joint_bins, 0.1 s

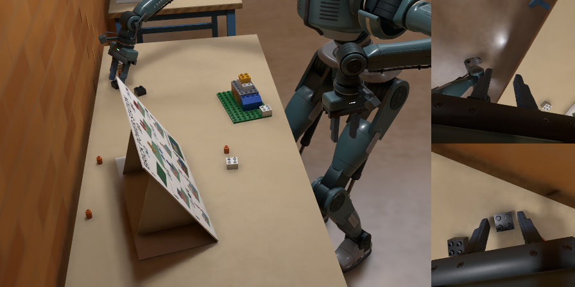R joints 81 59 -107 62 -80 41 -5, 586 -489 29, 42 4 -91, 9 -100 0, 50. L joints 122 80 -123 116 -86 86 -74, 372 379 167, 0 0 -100, 95 -31 0, 39. Torso joints 333. Base. Camera 1271 1176 977, -45 -69 -58, -82 57 -4

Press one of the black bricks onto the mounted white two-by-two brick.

128 128 128 128 128 128 128 117 128 128 128 128 128 128 128 91 128 128 128 128
